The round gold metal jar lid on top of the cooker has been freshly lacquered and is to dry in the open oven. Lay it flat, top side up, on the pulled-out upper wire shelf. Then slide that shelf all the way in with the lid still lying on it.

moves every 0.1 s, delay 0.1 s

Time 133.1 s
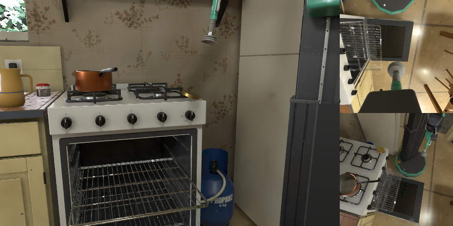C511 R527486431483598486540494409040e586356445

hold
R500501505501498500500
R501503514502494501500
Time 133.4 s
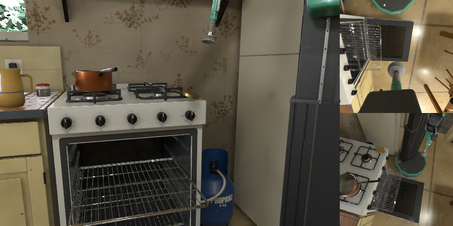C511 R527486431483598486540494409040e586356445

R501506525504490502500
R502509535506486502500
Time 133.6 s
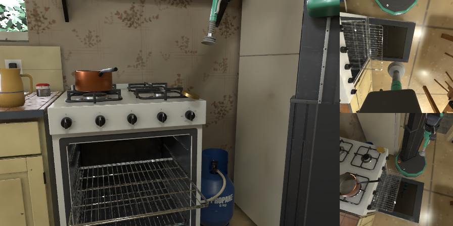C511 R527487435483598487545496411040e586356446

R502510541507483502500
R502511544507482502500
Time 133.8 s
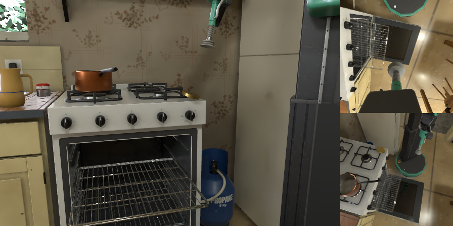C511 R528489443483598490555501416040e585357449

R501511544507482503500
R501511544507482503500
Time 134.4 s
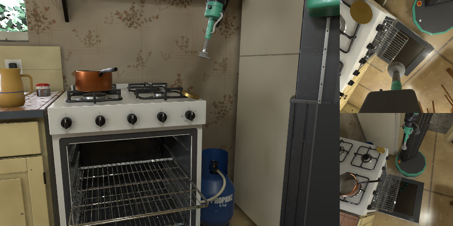C511 R528496471479598497582516445040e583361461

R501511543508481503500
R502512543508481503500
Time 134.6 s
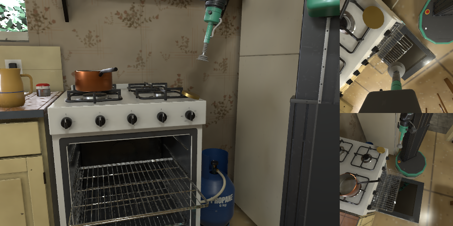C511 R528498480478598500588520457040e582363465

R502513543508482503500
R502513543508482503500
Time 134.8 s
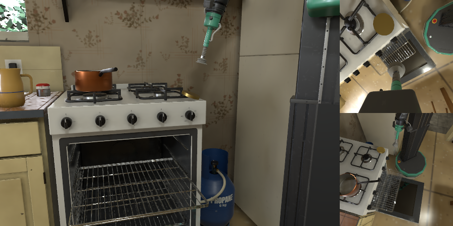C511 R528501489476597502593524471040e583366470

R502513543507482502500
R502513542508481502500
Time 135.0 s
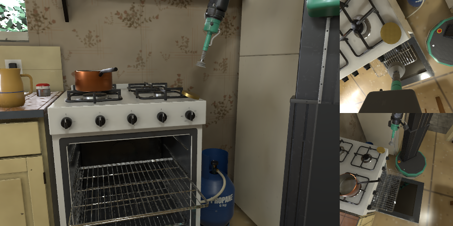C511 R529504499473596504595527484040e584370474

R502514541508482503500
R501514540508483503500
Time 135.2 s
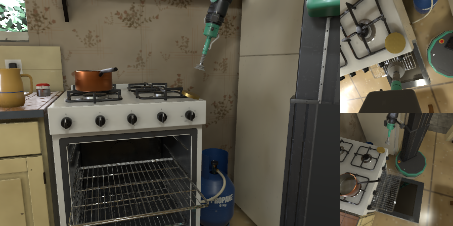C511 R529507508471596505596529499040e585374479

R501513535507485502500
R501510526505488502500
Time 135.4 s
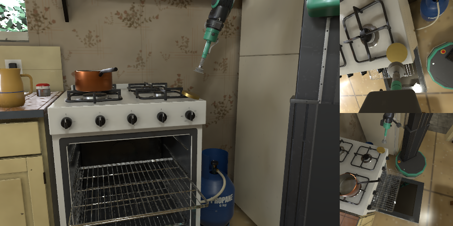C511 R529510516469595506595530511040e586379483

R500506516503492501500
hold
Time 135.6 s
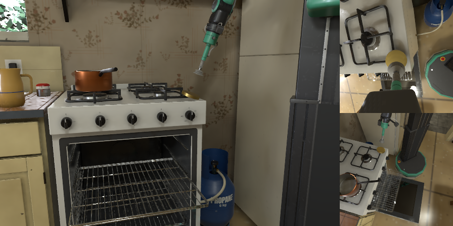C511 R529512522467594506593531519040e587383486

hold
hold
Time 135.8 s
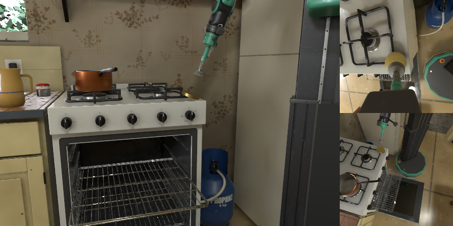C511 R529512523467594506593531521040e588384487

hold
hold
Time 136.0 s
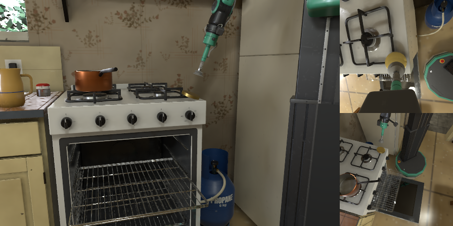C511 R529512522467594506593531521040e587384487

hold
R501499498
hold
R500499498
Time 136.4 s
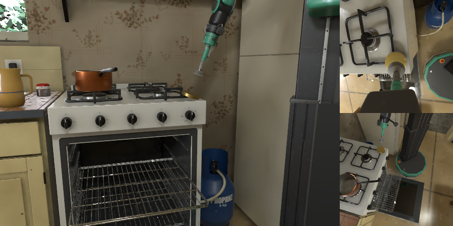C511 R529512522467594506593531521040e588384487

hold
hold
R497509498
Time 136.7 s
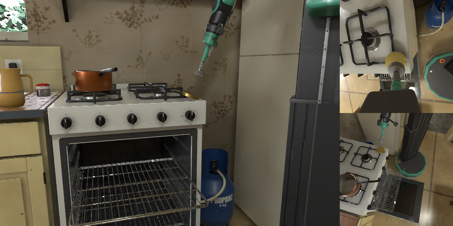C511 R529512522467594506593531521040e588384487

R493519498
R489530497
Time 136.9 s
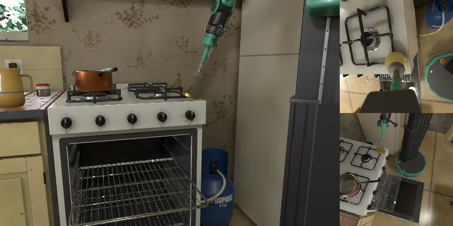C511 R529515522467594506593531521040e587385487

R486535497501500501460
R488534497
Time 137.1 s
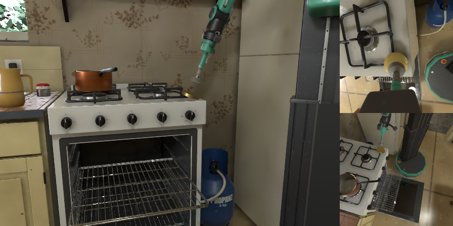C511 R526521522467594506593531521040e584390488

R490528499
R492520500
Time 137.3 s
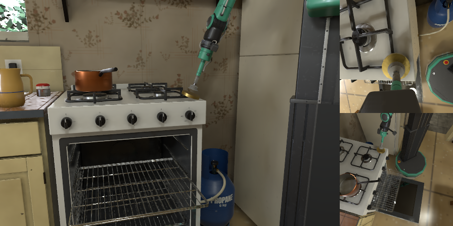C511 R524529521467594506593531521000e582397488

R495514499
R497507499
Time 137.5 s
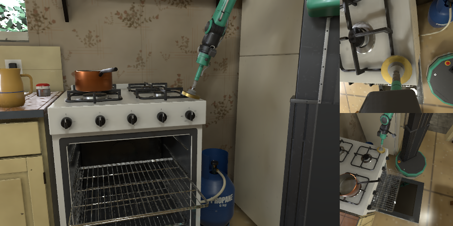C511 R522532521467594507593531521000e580402489

hold
hold
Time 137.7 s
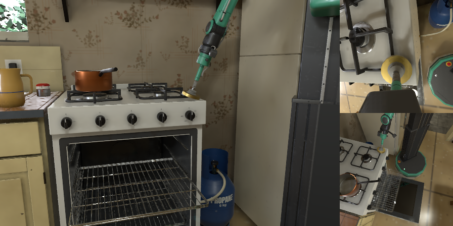C511 R522532521466594507592532522000e580403489

R497494496500496498500
R497481490500492497500
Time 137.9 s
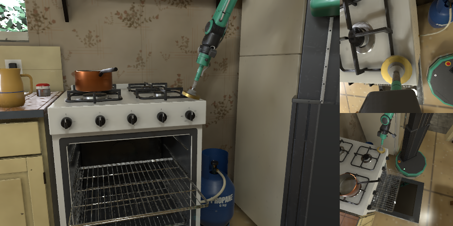C511 R522532521467594507593531522000e579403490

R494468482501488495500
R493466472501485492500
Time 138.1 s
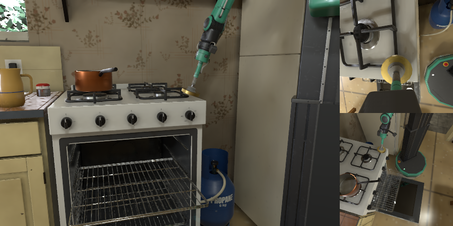C511 R522527519469595505591529528000e579400489

R486476463501483491500
R480489457501482491500
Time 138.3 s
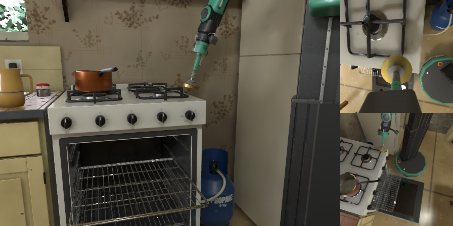C511 R520520512473596503589523539000e577392486

R478499454501482492500
R476500453501482492500
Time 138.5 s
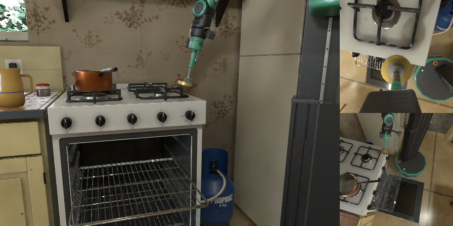C511 R516519503479598501584517551000e573390481

R476501452501482492500
R476500451502482492500
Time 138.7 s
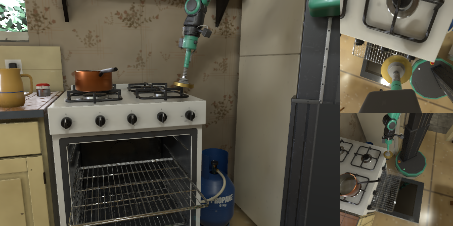C511 R511519493485599500578512562000e569391476

R476500451502482492500
R477500453501482493500
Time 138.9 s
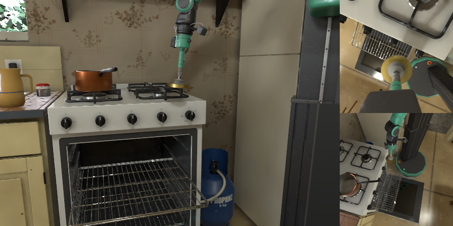C511 R507519482491600500569506572000e565393469

R480501461500485494500
R485501470500489495500
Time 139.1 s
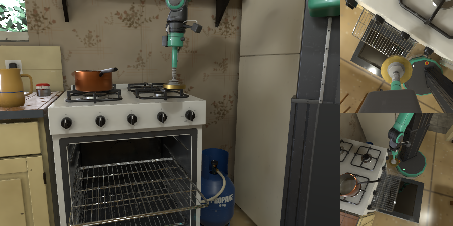C511 R502519472496600500560502580000e562396463

R491500483500494497500
hold
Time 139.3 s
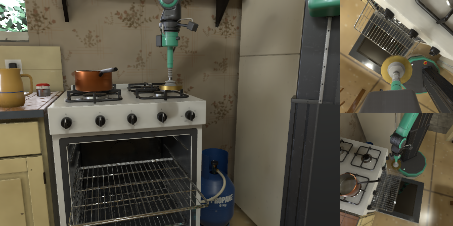C511 R500519467500600500554500584000e559399460

hold
hold
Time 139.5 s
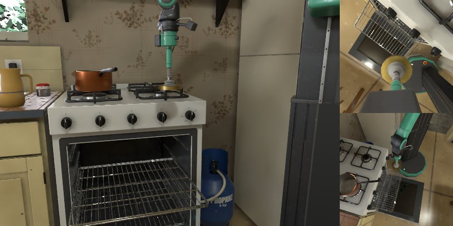C511 R500519466500600500554500584000e559399459

hold
hold
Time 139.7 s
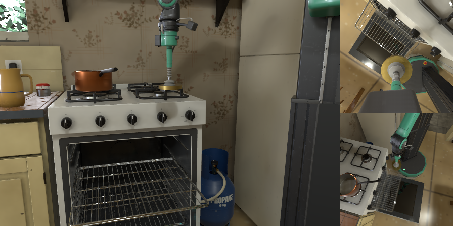C511 R500518467500600500554500584000e559399459

R497502500
R496503500
hold
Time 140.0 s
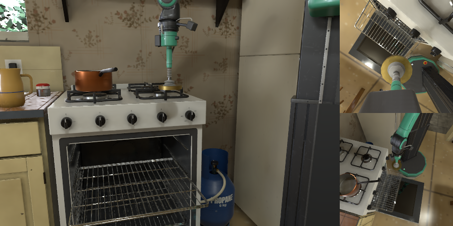C511 R500519466500600500554500584000e559399459

hold
hold
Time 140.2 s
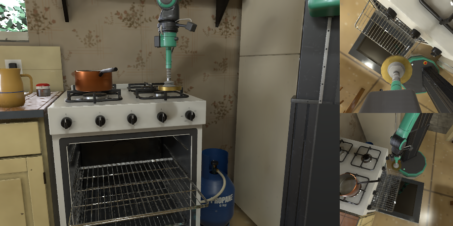C511 R499519467500600500554500584000e559400459

R499502500
R499504500e502502500
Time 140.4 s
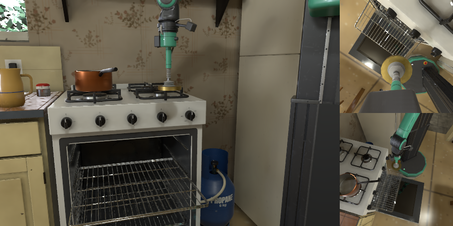C511 R499519467500600500554500584000e559400459

R498508500e502507500
R498512500e501510500
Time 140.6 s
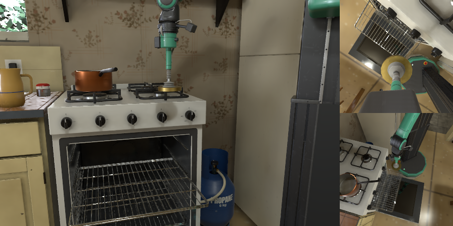C511 R499520467500600500554500584000e559401459

R498515500e501513500
R499520499e501517500
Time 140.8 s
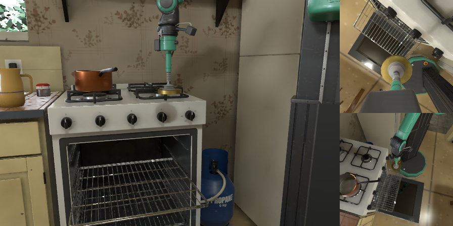C511 R499523467500600500554500584000e559403459

R499523499e502521500
R498525499e501523500
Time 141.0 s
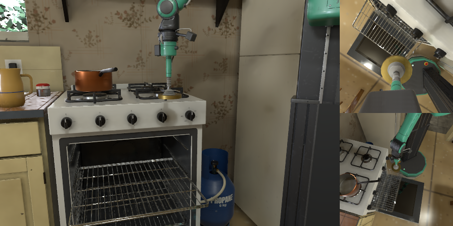C511 R499527467500600500554500584000e559407459

R498529500e500525500
R498529500e500525500
